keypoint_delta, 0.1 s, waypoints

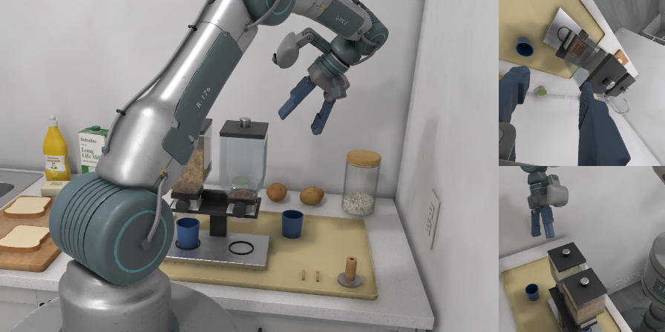R 94 301 1143, -60 78 17, -79 -55 -27, 78. Camera 670, 1 35 94, 100 -3 0

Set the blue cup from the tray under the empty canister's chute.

R516519499491499500490476530
